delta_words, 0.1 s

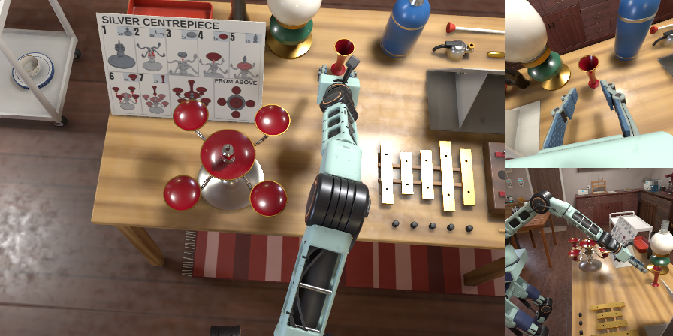R 232 1254 739, 13 67 73, 99 -3 -15, 56. Base. Camera 1381, 0 94 35, 100 -1 0

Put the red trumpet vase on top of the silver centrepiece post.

R right 2 down 29 away 19 tipaway 2 cw 4 B500500500
